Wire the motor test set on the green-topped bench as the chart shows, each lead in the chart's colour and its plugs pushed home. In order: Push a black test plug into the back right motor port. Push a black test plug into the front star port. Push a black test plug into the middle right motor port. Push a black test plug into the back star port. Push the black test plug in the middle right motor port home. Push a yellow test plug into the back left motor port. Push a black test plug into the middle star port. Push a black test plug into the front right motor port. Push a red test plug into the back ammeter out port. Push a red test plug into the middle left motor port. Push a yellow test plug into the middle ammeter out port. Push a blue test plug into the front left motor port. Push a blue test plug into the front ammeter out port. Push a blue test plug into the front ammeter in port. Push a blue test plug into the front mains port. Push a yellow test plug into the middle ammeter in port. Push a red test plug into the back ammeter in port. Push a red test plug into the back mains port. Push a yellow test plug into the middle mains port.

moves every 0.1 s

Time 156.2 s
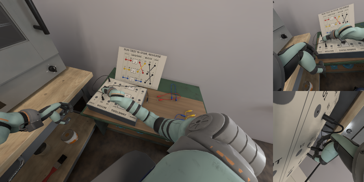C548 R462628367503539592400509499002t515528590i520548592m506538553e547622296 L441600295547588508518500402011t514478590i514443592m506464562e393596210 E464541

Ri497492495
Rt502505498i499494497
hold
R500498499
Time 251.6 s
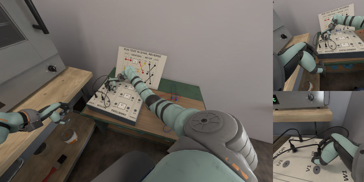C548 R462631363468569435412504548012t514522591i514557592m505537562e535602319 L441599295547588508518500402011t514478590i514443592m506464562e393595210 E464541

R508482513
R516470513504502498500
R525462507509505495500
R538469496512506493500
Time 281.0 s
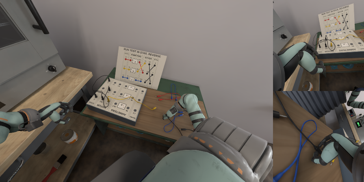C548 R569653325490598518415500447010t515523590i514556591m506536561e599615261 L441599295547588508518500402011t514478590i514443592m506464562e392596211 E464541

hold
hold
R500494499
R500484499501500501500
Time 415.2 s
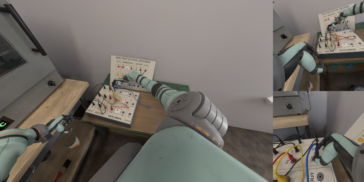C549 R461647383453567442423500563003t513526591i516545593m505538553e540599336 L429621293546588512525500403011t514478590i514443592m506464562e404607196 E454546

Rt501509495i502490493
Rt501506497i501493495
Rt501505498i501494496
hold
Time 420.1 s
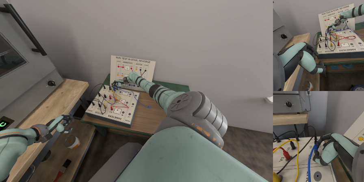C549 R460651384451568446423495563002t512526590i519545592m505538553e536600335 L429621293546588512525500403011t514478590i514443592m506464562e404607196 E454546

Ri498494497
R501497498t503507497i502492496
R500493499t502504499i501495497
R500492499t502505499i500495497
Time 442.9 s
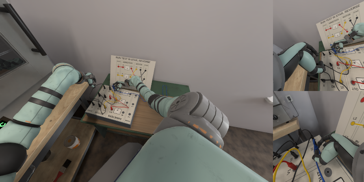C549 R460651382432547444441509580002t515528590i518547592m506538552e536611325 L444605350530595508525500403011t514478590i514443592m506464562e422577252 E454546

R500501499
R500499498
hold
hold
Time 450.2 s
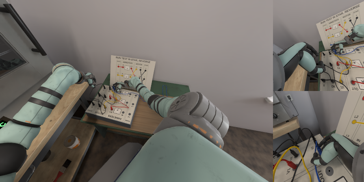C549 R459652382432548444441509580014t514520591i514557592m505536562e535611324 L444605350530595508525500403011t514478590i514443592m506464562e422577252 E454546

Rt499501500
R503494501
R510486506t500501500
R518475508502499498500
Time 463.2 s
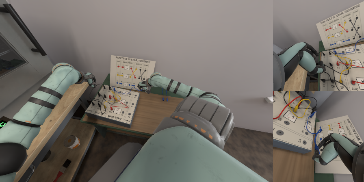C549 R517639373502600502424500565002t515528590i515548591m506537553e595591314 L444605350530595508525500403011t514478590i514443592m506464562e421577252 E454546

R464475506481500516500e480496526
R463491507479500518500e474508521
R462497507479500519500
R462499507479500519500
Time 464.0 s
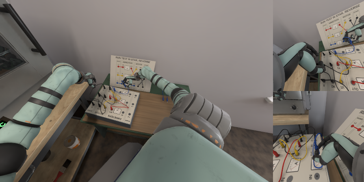C549 R483636378455570445423500564002t515528590i515547591m506537553e567600329 L444605350530595508525500403011t514478590i514443592m506464562e421577252 E454546

R471518503487500512500
R479524501493500507500
R486522500496501504500
R491516499498501502500
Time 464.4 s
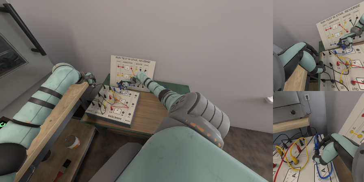C549 R474646379448557437423500564002t515528590i516547592m506538552e551605330 L444605350530595507525500403011t514478590i514443592m506464562e422577252 E454546

R495508499
R499501499
hold
hold
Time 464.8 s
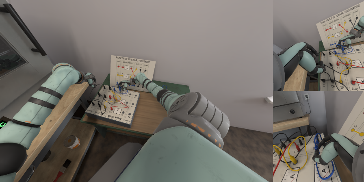C549 R473647379447557437423500564003t515528590i516547592m506538552e548606330 L444605350530595508525500403011t514478590i514443592m506464562e421577252 E454546

R500499499497500500500
R500501500495500501500
R500502500497500501500
R500503499
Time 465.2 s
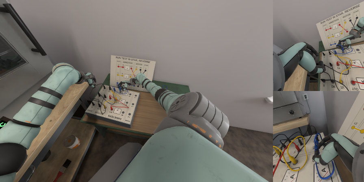C549 R473649379447553434423502564003t515527590i516547592m506538552e545605331 L444605350530595507525500403011t514478590i514443592m506464562e422577252 E454546

R500503498
R500503498
R501503498
R500502498
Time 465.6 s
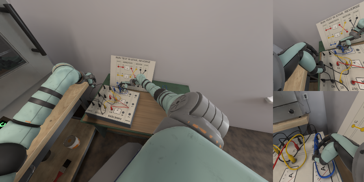C549 R473651379447553434423502564003t515527590i516547592m506538552e544605331 L444605350530595508525500403011t514478590i514443592m506464562e421577252 E454546

R500502498
hold
hold
hold
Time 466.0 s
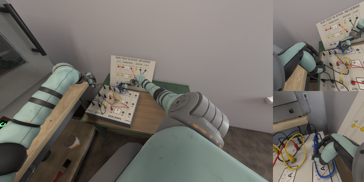C549 R473651380447554434423502564003t516527590i516547592m506538552e543605331 L444605350530595508525500403011t514478590i514443592m506464562e422577252 E454546

hold
R500496498
R500493498
R500492498
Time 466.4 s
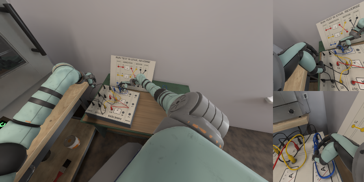C549 R473650379447554434423502564003t515527590i516547592m506538552e544605331 L444605350530595507525500403011t514478590i514443592m506464562e422577252 E454546

R500493498
R501495498
hold
hold
hold
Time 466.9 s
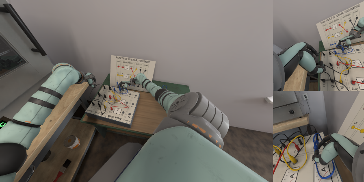C549 R473649379447554434423502564003t515527590i516547592m506538552e545605331 L444605350530595508525500403011t514478590i514443592m506464562e421577252 E454546

R500498499508500499500
R500499500516499497500
R501499500517500497500
R501499500514501498500
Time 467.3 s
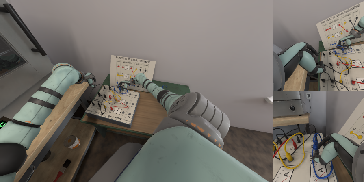C549 R473650380449566445423493563003t515528590i516547592m506538552e550607329 L444605350530595507525500403011t514478590i514443592m506464562e421577252 E454546

R500498499508500499500
R500498499
hold
hold
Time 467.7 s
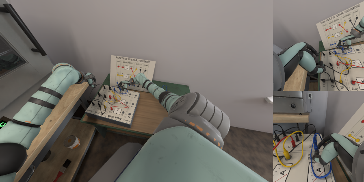C549 R474650381450570450423489563003t515528590i516547592m506538552e551607328 L444605350530595507525500403011t514478590i514443592m506464562e421577252 E454546

hold
R500498498493500503500
R500499498485500505500
R499499498484500506500
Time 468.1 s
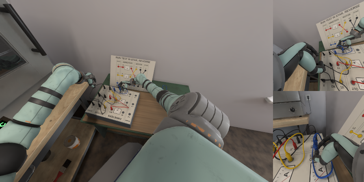C549 R473650380446560440423494564003t515528590i516547592m506538552e547606329 L444605350530595508525500403011t514478590i514443592m506464562e421577252 E454546

R499499498487500505500
R500498498493500502500
R500498498498500500500
hold
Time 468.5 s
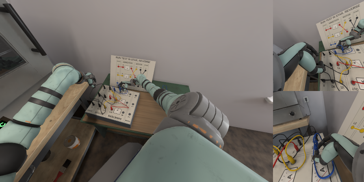C549 R473650380444552435423498564003t515528590i516547592m506538552e543605331 L444605350530595508525500403011t514478590i514443592m506464562e422577252 E454546

hold
hold
hold
R501498498496500501500
R501499498492500501500
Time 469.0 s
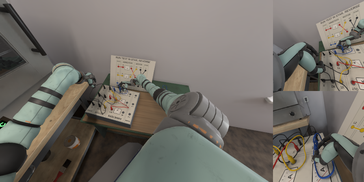C549 R473650380444551435423498564003t515528590i516547592m506538552e542605331 L444605350530595507525500403011t514478590i514443592m506464562e421577252 E454546

R500501498494500501500
R500503498
R500503498
R501503497
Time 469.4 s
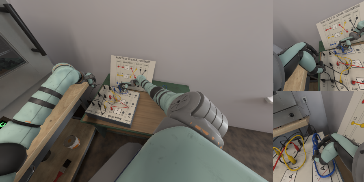C549 R473651380444545431423502564003t515527590i516547592m506538552e538603333 L444605350530595508525500403011t514478590i514443592m506464562e422577252 E454546

hold
hold
hold
hold
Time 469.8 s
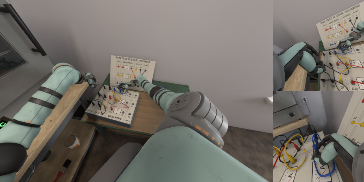C549 R473652380444546431423502564003t515528590i516547592m506538552e537603333 L444605350530595508525500403011t514478590i514443592m506464562e421577252 E454546

hold
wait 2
Rt501513494i502488492
R501500497i502487492
R501502497
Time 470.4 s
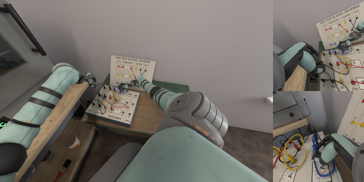C549 R473652380444546431423502564003t515527590i516547592m506538552e537603333 L444605350530595508525500403011t514478590i514443592m506464562e422577252 E454546

hold
R500500497
hold
hold
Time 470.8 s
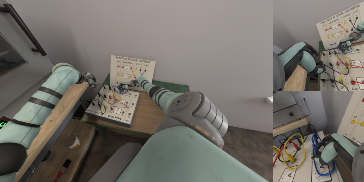C549 R473653380444546431423502564003t515527590i516547592m506538552e537602333 L444605350530595508525500403011t514478590i514443592m506464562e422577252 E454546

hold
R501502497t502518490i503483488
R501503497t502519489i503482487
R501504497
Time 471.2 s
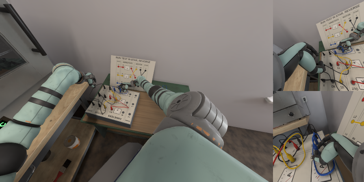C549 R473653380443546431423502564003t516528590i516547592m506538552e535602334 L444605350530595508525500403011t514478590i514443592m506464562e422577253 E454546

R501504497
hold
hold
hold
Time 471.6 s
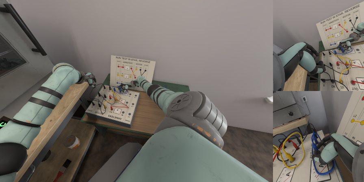C549 R474654380443546431423502564002t517528591i516547592m506538552e534600335 L444605350530595508525500403011t514478590i514443592m506464562e422577253 E454546

hold
R500500497t501520488i503481487
R500500498t500516491i502485490m500499502
R501499498t499507496i501495496m500499505
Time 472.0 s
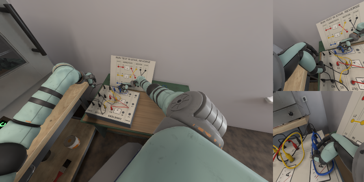C549 R473654381444546431423502564002t517528591i516547592m506537553e532600336 L444605350530595508525500403011t514478590i514443592m506464562e422577253 E454546

R501498498t498499499i499505499m500499508
R500494498t498498500i499507500m500501507
R500489497t498497500i499507500m499500507
R500485495i499504500
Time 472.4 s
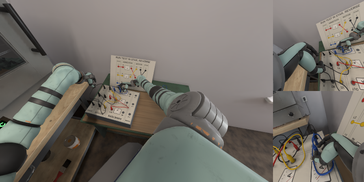C549 R474652380444546431423502564007t515526590i515554592m505537562e537602333 L444605350530595507525500403011t514478590i514443592m506464562e422577252 E454546

R500484494i499501500m500499501
R500487494
R500491496i500499500
R500495497
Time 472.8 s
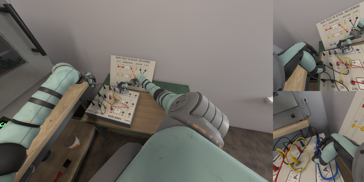C549 R473648379444546431423502564008t514525590i515554592m505536562e543605331 L444605350530595508525500403011t514478590i514443592m506464562e421577252 E454546

R500497498
hold
hold
R500499498t500502500i500497500
R499500498t500505500i500495500
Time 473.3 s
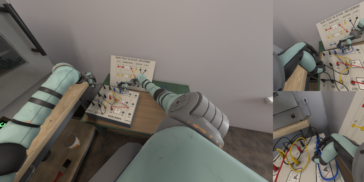C549 R473648379444546431423502564006t515526590i515552592m505536562e543605331 L444605350530595508525500403011t514478590i514443592m506464562e421577252 E454546

hold
R500499499i500496500
Ri500498500
R501499498t500502500
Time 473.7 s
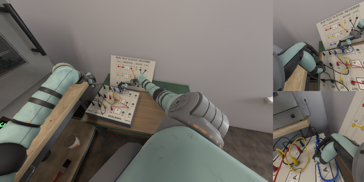C549 R473648379444546431423502564000t515529590i515548592m505536562e543605331 L444605350530595507525500403011t514478590i514443592m506464562e422577252 E454546

R501500498t501501498i501496498
R500502498t501508495i502490494m500500498
R500503497t502513492i503486491m500500497
R500504497t501512494i502488493
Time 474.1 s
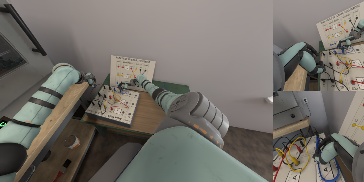C549 R473649379443546431423501564000t516531588i516544589m506536560e542605332 L444605350530595508525500403011t514478590i514443592m506464562e422577253 E454546

R500505497t501510496i502491496m500500497
R500506497t500509497i501492497
R500507497t500508497i501493497m500500497
R500506497i501493497
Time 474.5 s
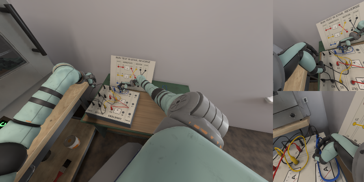C549 R472650379443546431423501564000t516531589i517544590m506536557e540605332 L444605351530595508525500403011t514478590i514443592m506464562e422577253 E454546

Rt499506498i500494498m500500497
R501505497t500505499i500495499
Rt499504499i500496498m500500498
Rt499503500i500497499m500501498
Rt499502500i500498499
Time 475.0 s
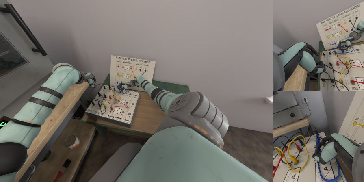C549 R472651379443546432423501564000t517531589i516544590m506537554e540605332 L444605351530595508525500403011t514478590i514443592m506464562e422577253 E454546

R501504497t499501500i500498500m500501500
Rt498501500m500500501
R500499500500500500500m500500502
Ri500499500
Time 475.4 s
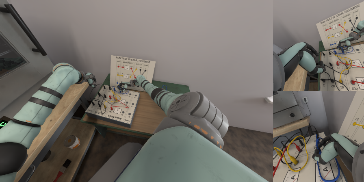C549 R472650379443546432423501564000t516530590i516544591m506537555e540604332 L444605351530595508525500403011t514478590i514443592m506464562e422577253 E454546

hold
hold
R500498499
hold
hold
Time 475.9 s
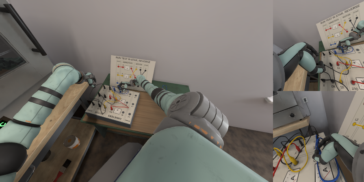C549 R472650379443546432423501564000t516530590i516544591m506537555e540604332 L444605350530595508525500403011t514478590i514443592m506464562e422577253 E454546

Rt499503499i500498499m500500501
R500498498
hold
hold
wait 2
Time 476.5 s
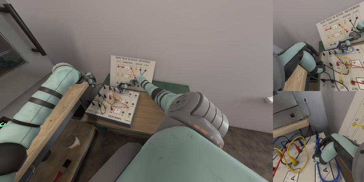C549 R472650379443546432423501564000t516530590i516544591m506537556e540605332 L444605350530595508525500403011t514478590i514443592m506464562e421577252 E454546

R501502497i500499500 L505503489500503499500
R502505495t499499500i499504501m500499502 L509508479501507498500
Rt499494501i499510501m500499504 L511511475501508498500
R501504496499500499500t498492502i498511501m500500503 L511512474500509498500
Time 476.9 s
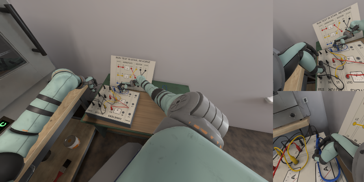C549 R472651379443546432423501564001t516528590i516548591m506536558e540605332 L447608344532595506517501401011t514478590i514443592m506464562e418583248 E454546

Rt498492502i498510501m500500502 L512512475499510498500
R501497500t499497500i499507500m500500503 L512511474499510498500
R507490505 L512510473500509497500e491513483
R515483510501500500500 L512510473500509497500e487506484
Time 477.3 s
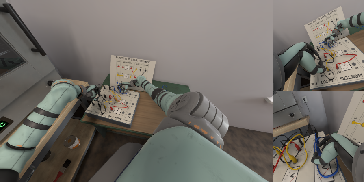C549 R473651378444546431423502564012t514522591i514558592m506536561e541604331 L452613333534594502505500400011t514478590i514443592m506464562e414590239 E454546

R527476512504500497500 L510510476499508498500e489503487
R537473511507499494500i500499500 L508507481499506498500
R544475505510496492500i500497500 L505503489500504499500
R546479499513493490500
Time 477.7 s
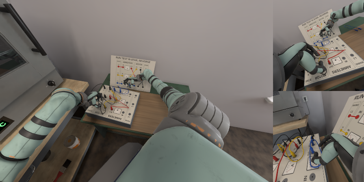C549 R489641384450557435422502563012t514522591i514558592m506536562e556601332 L456617325537593498494501400011t514478590i514443592m506464562e411592235 E454546

R540483496513493491500 L501499498
R534487495511493492500
R526490495508494494500
R518492496506495496500
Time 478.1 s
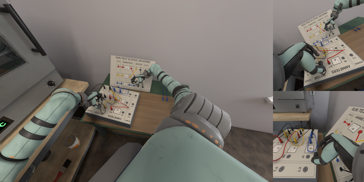C549 R505636383464573443417502555011t514522591i514556592m506536562e570597330 L456617324537593498494500400011t514478590i514443592m506464562e411592235 E454546

R510495498503497498500
hold
hold
hold
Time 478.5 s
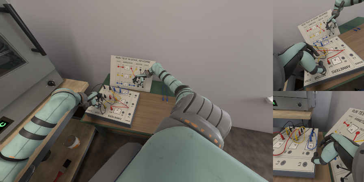C549 R508636383466576444415502553011t514522591i514556592m506536562e572596330 L456618324537593498494500400011t514478590i514443592m506464562e411592235 E454546

hold
L499498499
R500498498 L497498499 B498499499
L495499499 B497498499
R501498498501500500500 L495499498 B496497499
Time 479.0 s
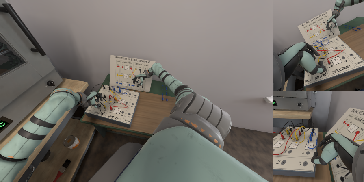C549 R508636383467576444415502553011t514522591i514556592m506536562e572596330 L456618325537593498494500400011t514478590i514443592m506464562e411592234 E454546

L494498498 B495497498
L492498499500499500500 B494497497
L490498499 B493496497
L488498499 B492495497
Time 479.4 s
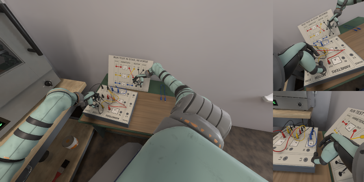C549 R508636383467576444415502553011t514522591i514556592m506536562e572596330 L451618325537593498495500400011t514478590i514443592m506464562e409592234 E454546

L487498499500499500500 B491494496
L487499499 B491493496
L486499499500499500500 B490493496
L484499500 B489493495
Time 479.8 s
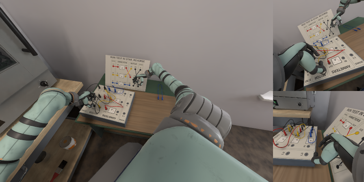C549 R508636383467576444415502553011t514522591i514556592m506536562e572596330 L445618325537593498496500400011t514478590i514443592m506464562e407591232 E454546

L483498499500499500500 B488493495
L482498498 B487492495
L481498498500499500500 B487492494
L482498499500499500500 B487492494
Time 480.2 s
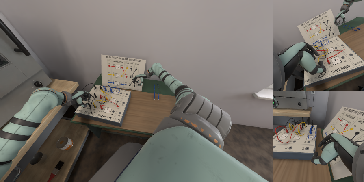C549 R508636383467576444415502553011t514522591i514556592m506536562e572596330 L437617325538593499497500400011t514478590i514443592m506464562e405590231 E454546

L481499499 B487492494
L480499499501498500500 B487491494
L479498499 B486491494
L481498499500499501500 B486491495
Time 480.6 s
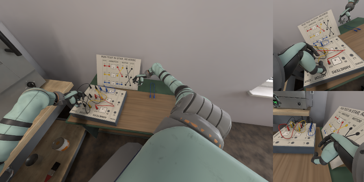C549 R508636383467576444415502553011t514522591i514556592m506536562e573596330 L429618325538593500499500400011t514478590i514443592m506464562e405589229 E454546

L481498498500499501500 B486491495
L480499498500498500500 B486491494
L481499498 B487492494
L481498498 B487492494
